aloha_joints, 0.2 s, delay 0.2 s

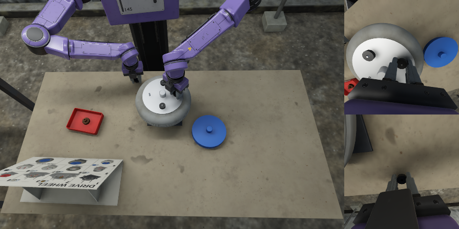R joints 86 36 67 127 -84 -85 121, 323 -81 37, 0 0 -100, -3 -100 0, 26. L joints 110 31 64 98 -49 -87 38, 505 106 167, 0 0 -100, 73 68 0, 25. Torso joints 731. Base. Camera 967 68 957, -42 1 -91, 10 99 -3
[1.926, 0.549, 1.116, 1.711, -0.856, -1.513, 0.670, 0.27, 1.508, 0.635, 1.162, 2.218, -1.460, -1.486, 2.108, 0.27, 0.731, 0.000, 0.000, 0.000]

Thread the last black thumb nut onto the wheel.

[1.774, 0.605, 1.297, 1.713, -0.922, -1.662, -0.320, 0.00, 1.527, 0.643, 1.193, 2.235, -1.408, -1.524, 2.118, 0.00, 0.730, 0.000, 0.000, 0.001]
